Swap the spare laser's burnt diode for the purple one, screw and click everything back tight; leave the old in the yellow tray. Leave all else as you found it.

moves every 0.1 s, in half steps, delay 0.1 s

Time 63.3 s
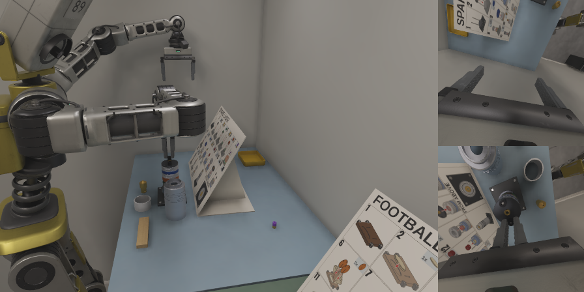C521 R458597480500600500401500484013e484542412 L459541556500600500403500475110e392501534

hold
R501500502500500500500
hold
R501500502500508500510
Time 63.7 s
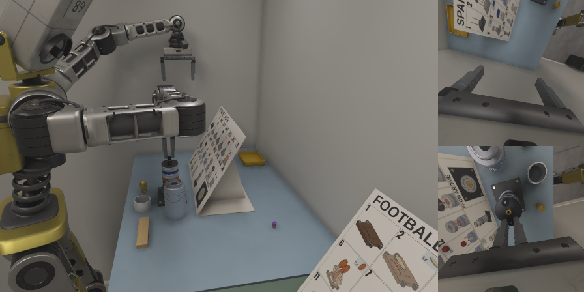C521 R458597480500600500402500482013e483542413 L459541556500600500403500475110e392501534

R501500502502550499500
R501502502500594500500
R500500500500614500500
R500500500500618500500
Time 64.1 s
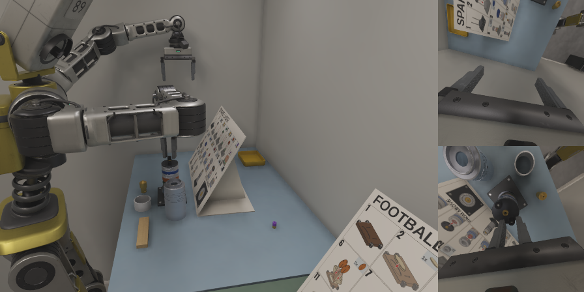C521 R459597480500600500408500539023e483542413 L459541556500600500403500475110e392501534

R500500500500618500500e499494498
R500500500500618500500
R500500500500618500500
R500500500500618500500
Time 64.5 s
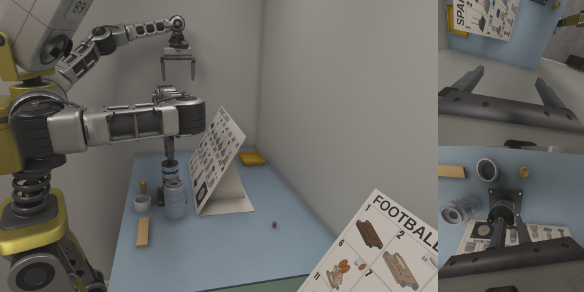C521 R459597480500600500473500596023e483541413 L459541556500600499403500475110e392502534

R500500500500618500500
R500500500500618500500
R500500500500618500500
R500500500500618500500
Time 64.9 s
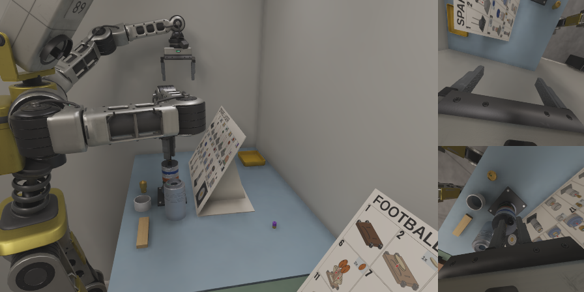C521 R459597480500600500548500588023e483542413 L459541556500600500403500475110e392502534

R500500500500618500500
R500500500500616500500
R500500500500616500500e501494497
R499500498500618500500
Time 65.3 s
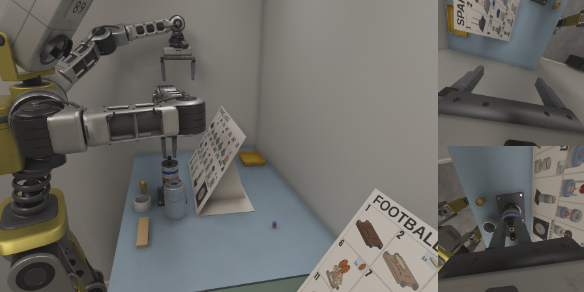C521 R459597480499600500598501519023e483542413 L459541556500600500403500475110e392502534

R500500500500618500500
R500500500500618500500
R500500500500618500500
R500500500500618500500
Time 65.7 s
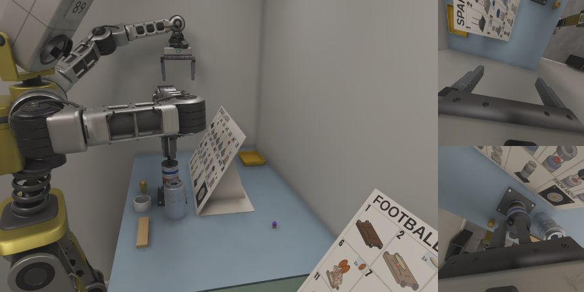C521 R459597480500600500576500435023e484541412 L459541556500600500403500475110e392502534

R500500500500618500500
R500500500500618500500
R500500500500618500500
R500500500498608501500e500490500
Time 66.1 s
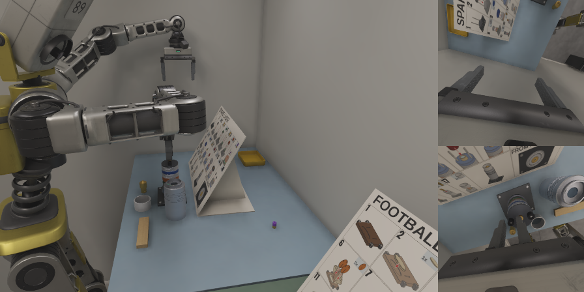C521 R459597480500600501487501401023e484540412 L459541556500600500403500475110e392502534

R500500500498568501500 Le500500500
R500500500500516500478
R500500500500454500500
R500498500500406500500
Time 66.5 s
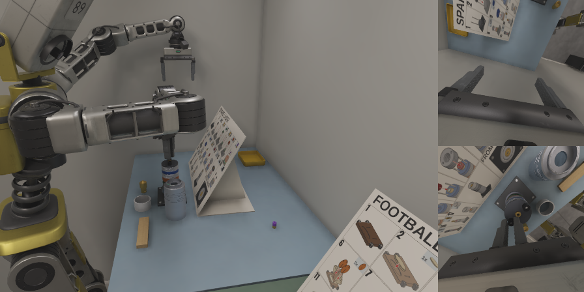C521 R458597480500600500472500404013e484540412 L459541556500600499403500475110e392502534

R500498500500386500500
R500498500500384500500
R500498500500382500500
R500498500500382500500
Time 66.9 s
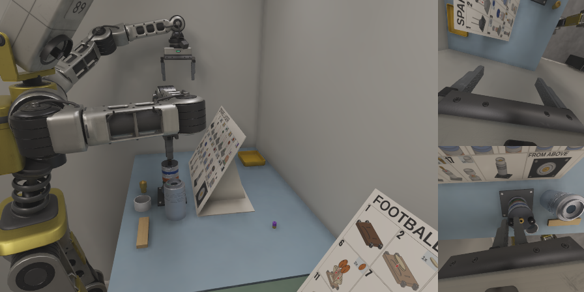C521 R458597480500600500555500417013e483541413 L459541556500600500403500475110e392502534

R502498499502382499500
R502498499502382499500
R502498499500382500500
R502498499500382500500
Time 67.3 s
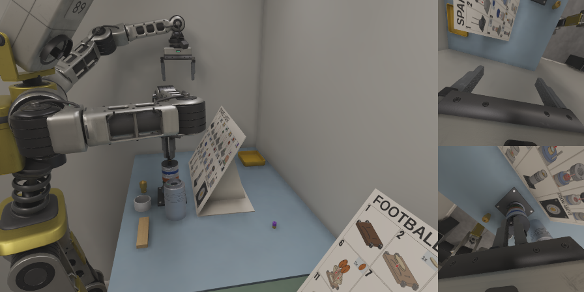C521 R458597481500600500598500480013e484541413 L459541556500600499403500475110e392502534

R502498499500382500500
R502498499500384500500
R504498498500384500500
R504498498500382500500
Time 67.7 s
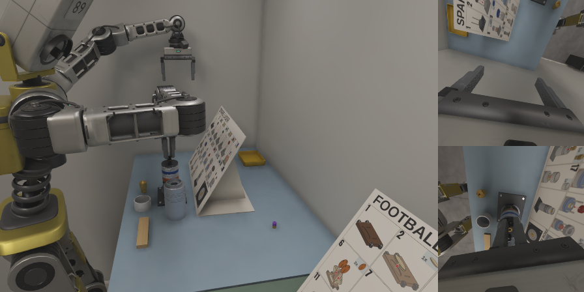C521 R458597481500600500570500571013e483542413 L459541556500600499403500475110e392502534

R504498498500382500500
R504498498502382499500
R504498498502382499500
R504498500499384498500
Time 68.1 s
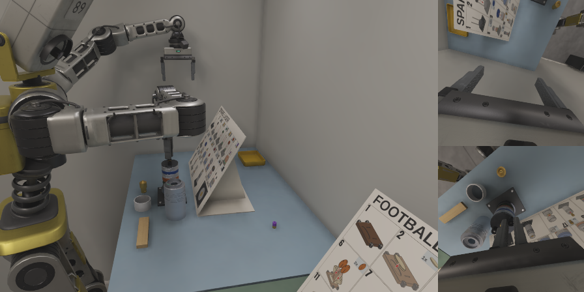C521 R458597480499600500489500599013e484542412 L459541556500600499403500475110e392502534

R504498500499384498500
R504498500502382499500
R503498501502382499500
R503498501502382499500
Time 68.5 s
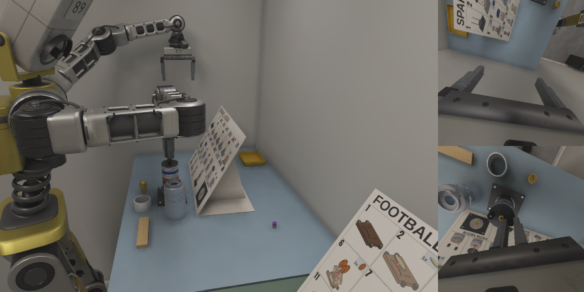C521 R458597480499600500423500563013e484542412 L459541556500600499403500475110e392502534

R503498501500382500500
R503498501500390500500
R503498501502432499500
R503498501502484499510
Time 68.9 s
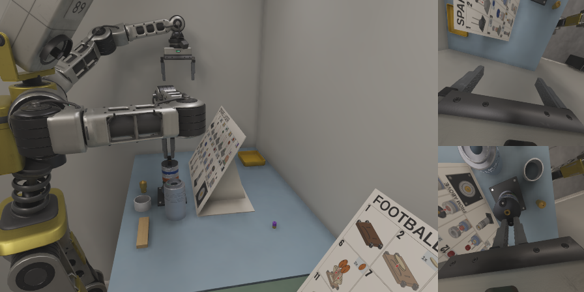C521 R458597480500600500401500484013e484543412 L459541556500600500403500475110e392502534

R503498501500546500500
R500498500500594500500e501490497
R498500501500614500500
R500500500500618500500
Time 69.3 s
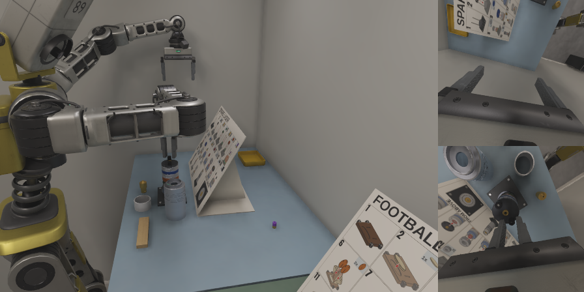C521 R459597480500600500408500539023e484541412 L459541556500600500403500475110e392501534

R500502500500618500500
R500502500500618500500
R500500500500618500500
R500500500500618500500
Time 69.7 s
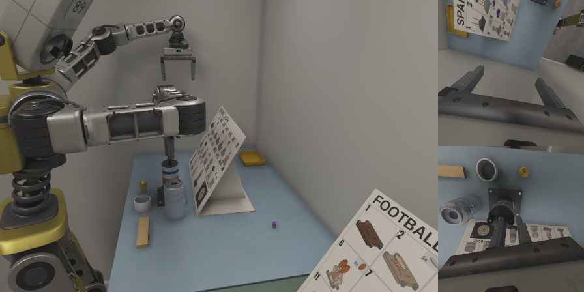C521 R459597480500600500473500596023e484541412 L459541556500600500403500475110e392502534

R500500500500618500500
R500500500500618500500
R500500500500618500500
R500500500500616500500
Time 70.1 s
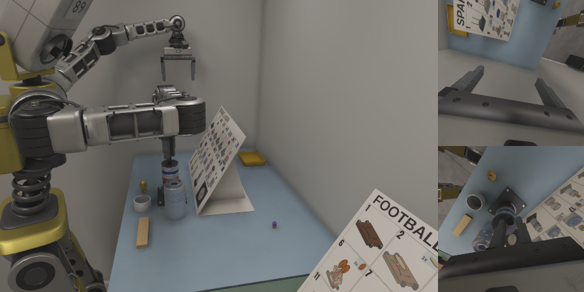C521 R459597480500600500548500588023e483541413 L459541556500600500403500475110e392502534

R499500498500616500500
R499500498500618500500e502492495
R500500500500618500500
R501498502500618500500
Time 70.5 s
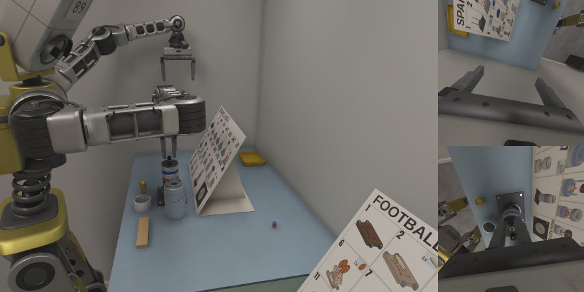C521 R459597480500600500600500507023e483541413 L459541556500600500403500475110e392502534

R500500500500618500500
R500500500500618500500
R500500500500618500500
R500500500500618500500
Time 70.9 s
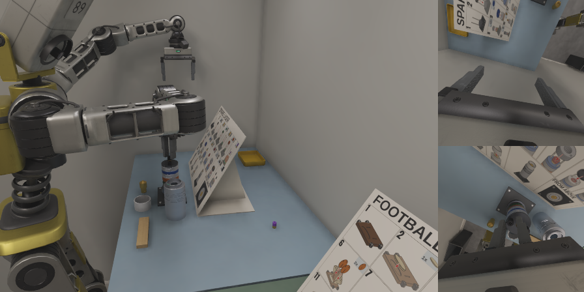C521 R459597480500600500569500427023e483540413 L459541556500600500403500475110e392502534

R500500500500618500500
R500500500500618500500
R500500500500616500500
R500500500500608500500
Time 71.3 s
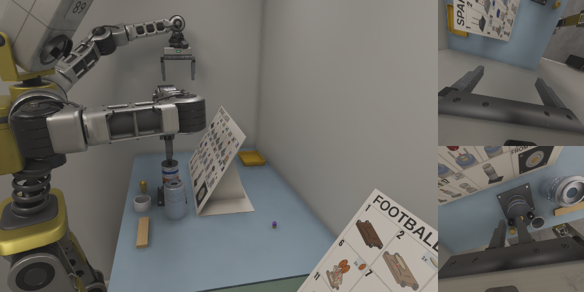C521 R459597480500600500487500401023e484540412 L459541556500600500403500475110e392502534

R500500500500568500500
R500500500500526500500
hold
hold
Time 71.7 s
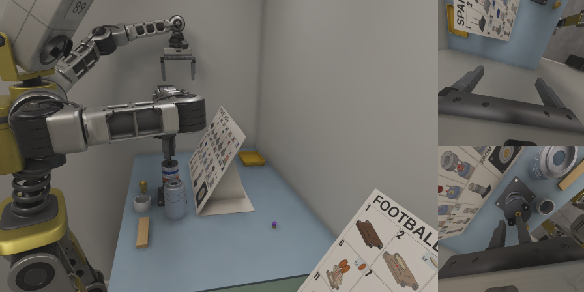C521 R459597480500600500457500410023e484540412 L459541556500600500403500475110e392502534

R500500500500450500477
R500500500500400500500
R500500500500382500500
R500500500500382500500
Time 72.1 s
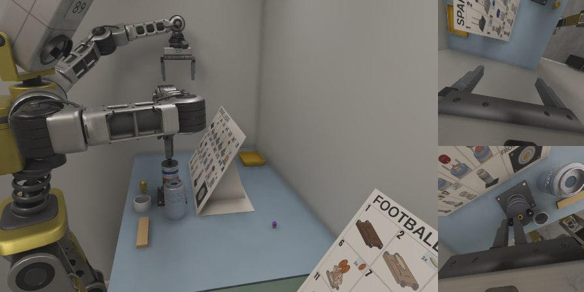C521 R459597480500600500515500401012e484540412 L459541556500600499403500475110e392502534

R499500498500382500500
R499500498500382500500
R499500498500382500500
R501500497500382500500
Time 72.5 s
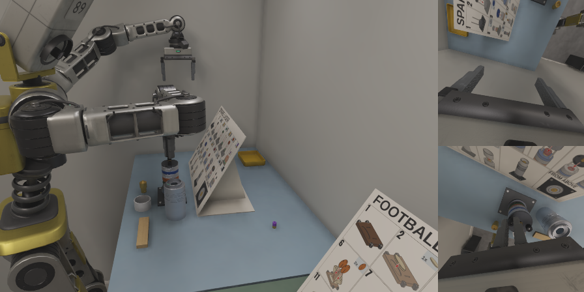C521 R458597481500600500586500449012e483541413 L459541556500600499403500475110e392502534

R501500497500382500500
R501500497500382500500
R501500497500384500500e501494497
R503500496500384500500
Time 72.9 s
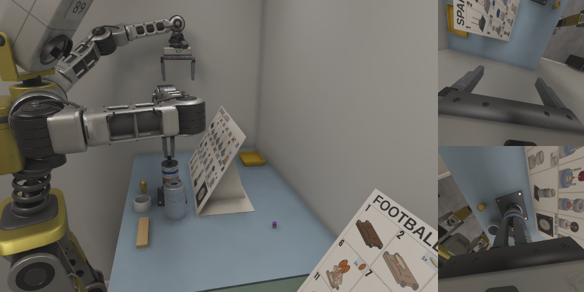C521 R458597481500600500597500524012e483541413 L459541556500600499403500475110e392502534

R503500496499382498500
R504500498499382498500
R504500498500382500500
R504500498500382500500
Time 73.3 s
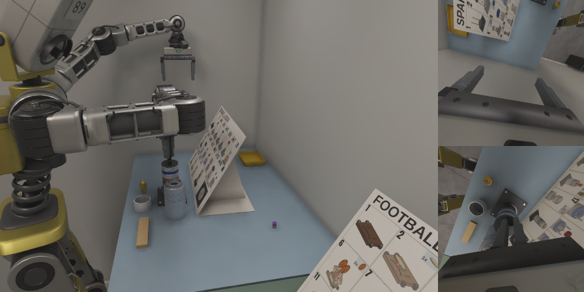C521 R458597480500600500533500594012e483541413 L459541556500600500403500475110e392502534

R504500498500382500500
R504500500502384499500
R504500500502384499500
R504500500502382499500
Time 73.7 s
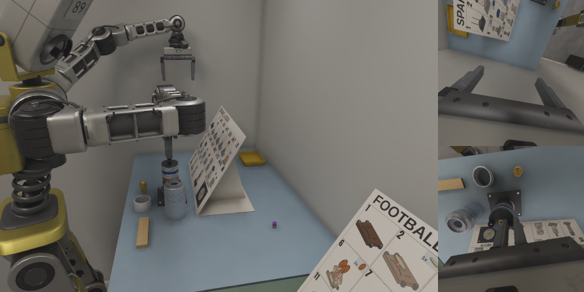C521 R458597480499600500458500591012e483542413 L459541556500600500403500475110e392502534

R504500500502382499500
R504500503502382499500
R504500503500382500500
R504500503502392499500
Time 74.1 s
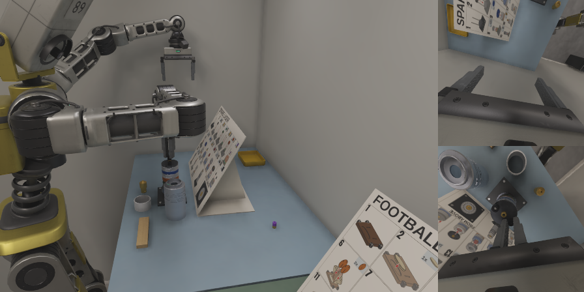C521 R458597480499600500401499513012e484542412 L459541556500600500403500475110e392502534

R503500501502432499500
R501500502502484499510
R501500502499546498500
R501500502500594500500
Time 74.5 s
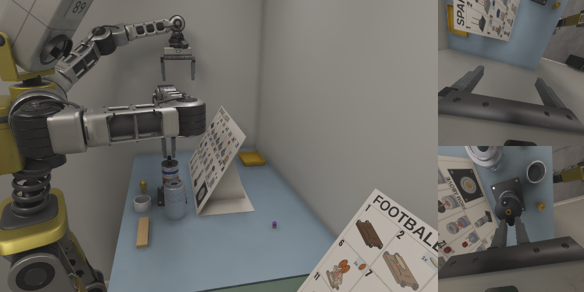C521 R459597480500600500400500498022e483542413 L459541556500600500403500475110e392502534

R500500500500614500500
R500500500500616500500
R500500500500616500500
R500500500500618500500e501492497
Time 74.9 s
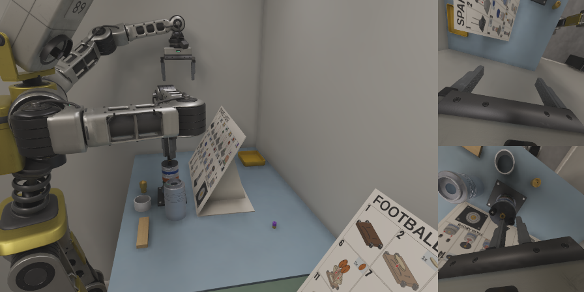C521 R459597480500600500434500575022e484542413 L459541556500600500403500475110e392502534

R500500500500618500500
R500500500500618500500
R500500500500618500500
R500500500500618500500
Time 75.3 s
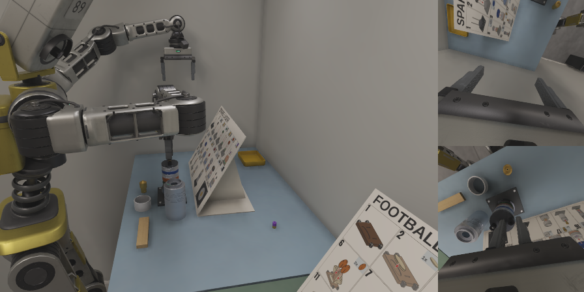C521 R458597480500600500517500599022e484541412 L459541556500600500403500475110e392502534

R500500500500618500500
R500500500500618500500
R500500500500618500500
R500500500500618500500
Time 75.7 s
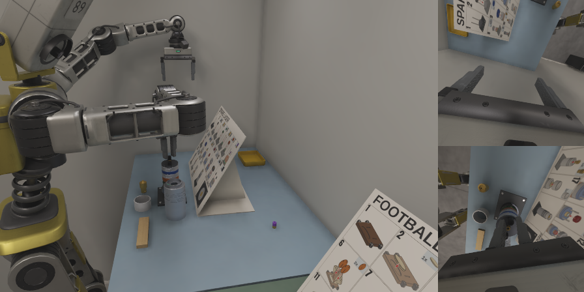C521 R458597480500600500587500549022e484541412 L459541556500600500403500475110e392502534

R500500500500618500500
R500500500500618500500
R500500500500616500500
R500500500500616500500e501490497
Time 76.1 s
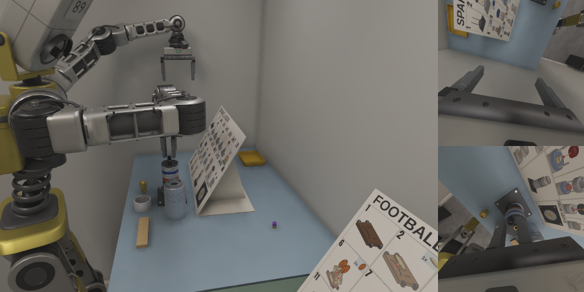C521 R458597480500600500597500474022e484541412 L459541556500600500403500475110e392502534

R500500500500618500500
R500500500500618500500
R500500500498618501500
R500500500498618501500
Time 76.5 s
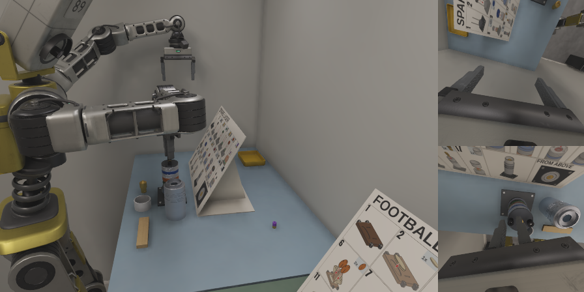C521 R459597480500600500531500405022e484540412 L459541556500600500403500475110e392501534

R500500500500618500500
R500500500500610500500
R500500500500568500500
R500500500500516500478
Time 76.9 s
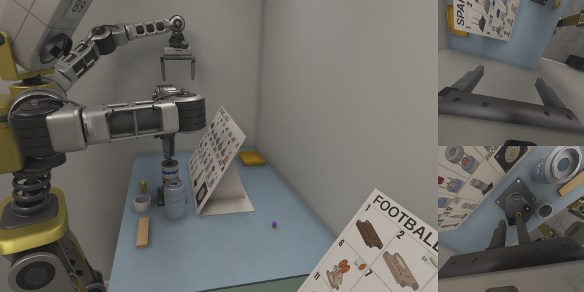C521 R459597480500600500462500408022e484540412 L459541556500600500403500475110e392501534

R500500500500454500500
R500500500500406500500
R500500500500386500500
R500500500500382500500
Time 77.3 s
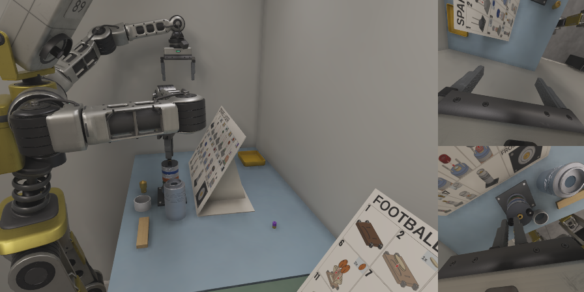C521 R459597480500600500504500400013e483540412 L459541556500600500403500475110e392501534

R500500500500382500500
R500500500500382500500
R501500497500382500500
R501500497500382500500
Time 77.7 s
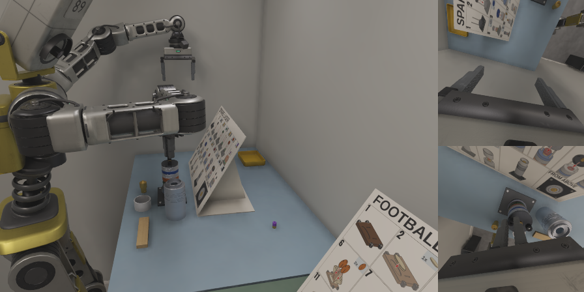C521 R458597481500600500580500440013e483540413 L459541556500600500403500475110e392501534

R501500497500382500500
R501500497500384500500
R501500497500384500500
R502500499500382500500
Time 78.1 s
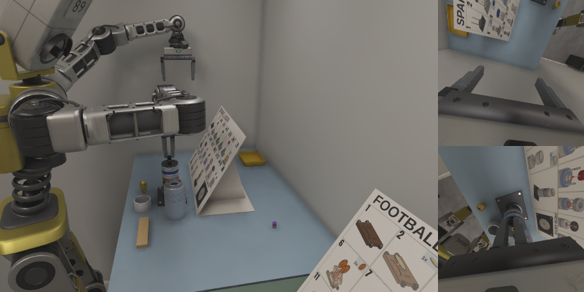C521 R458597481500600500594500534013e483541413 L459541556500600499403500475110e392501534

R504500498500382500500
R504500498500382500500
R504500498500382500500
R504500498499382498500
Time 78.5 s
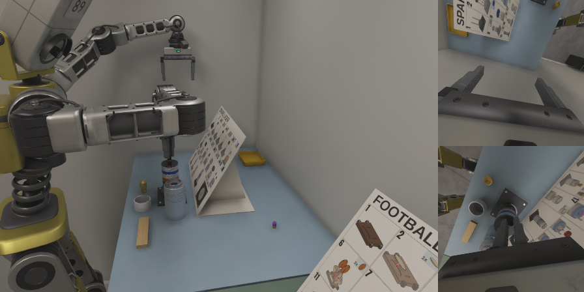C521 R458596480499600500533500594013e483542413 L458541556500600500403500475110e392501534

R504500498501384497500
R504500500502384499500
R504500500500382500500
R503500501500382500500
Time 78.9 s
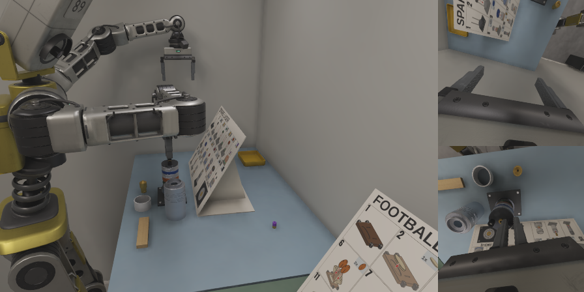C521 R458596480499600500448499585013e484542412 L459541556500600500403500475110e392501534

R503498501499382498500
R503496501501382497500
R503496501502382499500
R503496501500392500500
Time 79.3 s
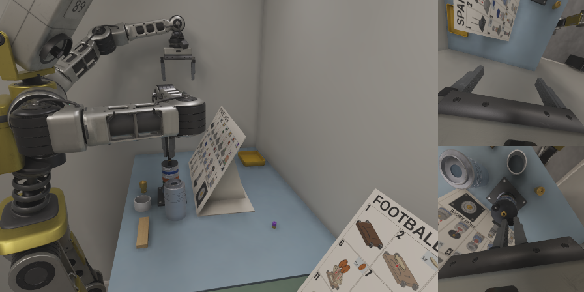C521 R458596480500600500401500513013e484542412 L459541556500600500403500475110e392501534

R501498502500432500500
hold
hold
R500498500500500500500
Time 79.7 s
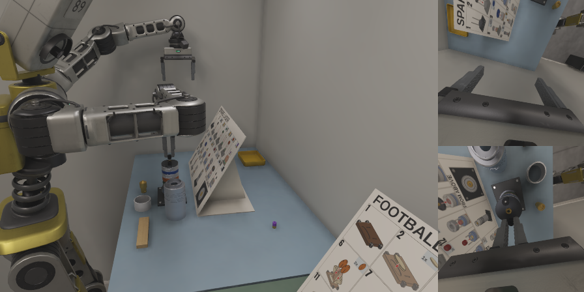C521 R458596480500600500401500483013e484542412 L459541556500600500403500475110e392501534

hold
R500496500
R498482501500508500500
R496466505500522500500
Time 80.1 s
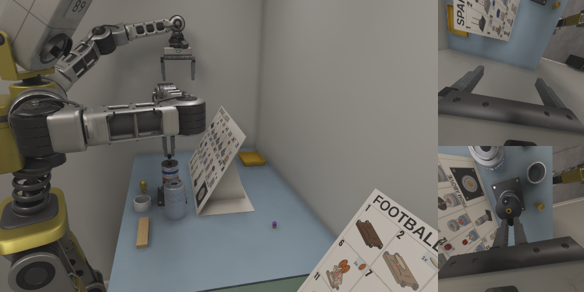C521 R458594480500600500401500485013e483541413 L459541556500600500403500475110e392501534

R479470516500548500500
R459482526500576500500
R446498535500592500500
R444510539500600500500
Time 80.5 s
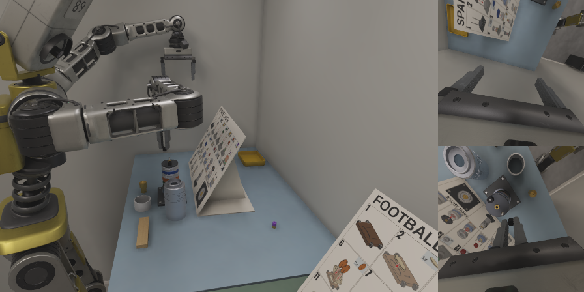C521 R451590486500600500406500535013e480538420 L459541556500600500403500475110e392501534

R444520539500604500500
R447528537500604500500e470504545
R453540531500604500500
R461550525502604499500
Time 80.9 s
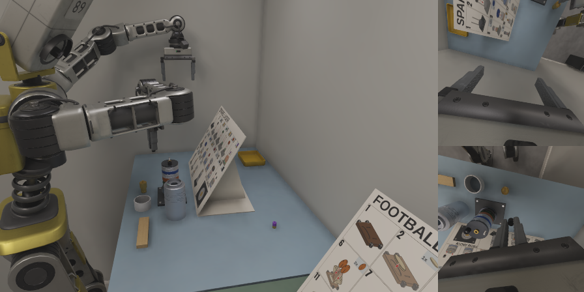C521 R441595493500600500450500586013e475539428 L459541556500600500403500475110e392502534

R470560520502604499500
R478566514501604502500
R483568511501604502500
R489568508502604499500
